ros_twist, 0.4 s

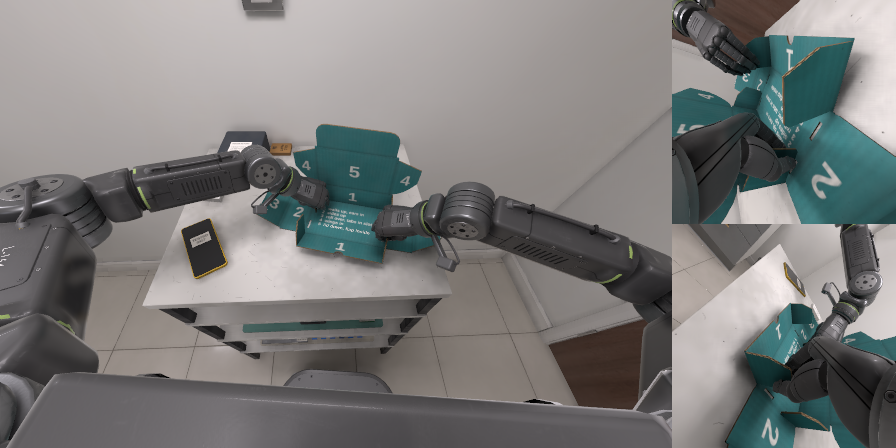R 427 -94 895, 30 -5 -95, 17 98 0, 0, tips 13 36 104, 17 46 106, 4 47 105, -10 40 102, -24 42 92. L 535 80 865, 44 -1 -90, 18 98 8, 0, tips 13 -36 103, 14 -45 104, 3 -43 105, -10 -41 101, -23 -40 91. Base. Camera 123 3 1357, 59 3 -81, 6 -100 0

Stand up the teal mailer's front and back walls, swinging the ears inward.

right_twist: {linear: {x: 0.042, y: 0.011, z: -0.016}, angular: {x: 0.06, y: 0.36, z: 0.00}}
right_gripper: {position: 0.000}
right_thumb: {thumb_x: 0.000, thumb_y: 0.000, thumb_z: 0.000}
right_index: {index_x: 0.000, index_y: 0.000, index_z: 0.000}
right_middle: {middle_x: -0.001, middle_y: -0.006, middle_z: -0.001}
right_ring: {ring_x: 0.000, ring_y: 0.000, ring_z: 0.000}
right_little: {little_x: 0.000, little_y: 0.000, little_z: 0.000}
left_twist: {linear: {x: 0.000, y: 0.000, z: 0.000}, angular: {x: 0.00, y: 0.00, z: 0.00}}
left_gripper: {position: 0.000}
left_thumb: {thumb_x: 0.000, thumb_y: 0.000, thumb_z: 0.000}
left_index: {index_x: 0.000, index_y: 0.000, index_z: 0.000}
left_middle: {middle_x: 0.000, middle_y: 0.000, middle_z: 0.000}
left_ring: {ring_x: 0.000, ring_y: 0.000, ring_z: 0.000}
left_little: {little_x: 0.000, little_y: 0.000, little_z: 0.000}
cmd_vel: {linear: {x: 0.000, y: 0.000}, angular: {z: 0.000}}
